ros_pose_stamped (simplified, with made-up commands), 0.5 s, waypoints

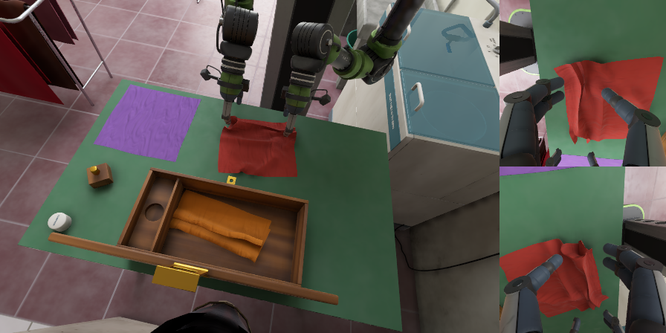R 340 -179 66, -9 0 -100, -100 5 9, 60, tips 0 -39 146, 12 38 147, -12 38 147. L 341 -5 63, -3 0 -100, 100 1 -3, 55, tips 0 37 145, 12 -35 146, -12 -35 146. Base. Camera 833 -68 651, -48 -3 -88, -20 98 8
right_pose: {position: {x: 0.3396, y: -0.1789, z: 0.0661}, orientation: {x: 0.690, y: -0.723, z: -0.029, w: 0.031}}
right_gripper: {position: 0.0599}
right_thumb: {thumb_x: 0.0000, thumb_y: -0.0392, thumb_z: 0.1457}
right_index: {index_x: 0.0115, index_y: 0.0380, index_z: 0.1467}
right_middle: {middle_x: -0.0115, middle_y: 0.0377, middle_z: 0.1469}
left_pose: {position: {x: 0.3405, y: -0.0048, z: 0.0626}, orientation: {x: -0.704, y: -0.710, z: 0.010, w: 0.010}}
left_gripper: {position: 0.0550}
left_thumb: {thumb_x: 0.0000, thumb_y: 0.0370, thumb_z: 0.1453}
left_index: {index_x: 0.0115, index_y: -0.0352, index_z: 0.1463}
left_middle: {middle_x: -0.0115, middle_y: -0.0350, middle_z: 0.1465}
base: {forward: 0.0000, left: 0.0000, turn_left: 0.000}

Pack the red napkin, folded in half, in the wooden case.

right_pose: {position: {x: 0.3622, y: -0.1784, z: 0.0808}, orientation: {x: 0.687, y: -0.726, z: -0.024, w: 0.024}}
right_gripper: {position: 0.0608}
right_thumb: {thumb_x: 0.0000, thumb_y: -0.0394, thumb_z: 0.1451}
right_index: {index_x: 0.0115, index_y: 0.0386, index_z: 0.1465}
right_middle: {middle_x: -0.0115, middle_y: 0.0378, middle_z: 0.1468}
left_pose: {position: {x: 0.3650, y: -0.0044, z: 0.0834}, orientation: {x: -0.705, y: -0.710, z: 0.011, w: 0.012}}
left_gripper: {position: 0.0604}
left_thumb: {thumb_x: 0.0000, thumb_y: 0.0396, thumb_z: 0.1453}
left_index: {index_x: 0.0115, index_y: -0.0384, index_z: 0.1462}
left_middle: {middle_x: -0.0115, middle_y: -0.0380, middle_z: 0.1464}
base: {forward: 0.0001, left: -0.0001, turn_left: 0.000}
